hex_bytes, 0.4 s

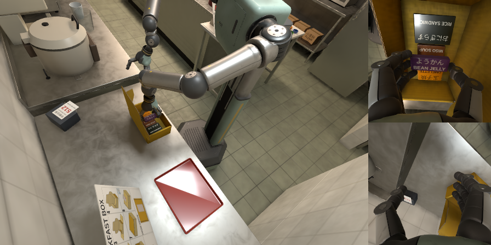R -180 792 902, -40 91 -14, 89 34 -30, 100, tips 0 -59 145, 23 58 147, 0 58 147, -23 58 147. L -76 908 664, 1 100 -1, -82 0 -57, 75, tips 0 47 145, 23 -44 146, 0 -46 147, -23 -34 146. Base. Camera 1780, 12 81 57, 99 -15 0

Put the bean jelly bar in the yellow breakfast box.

80080080080080080034C8008008008008008008008008008008008007FA81095480080080085E800800800800800800800800800800800800800800800
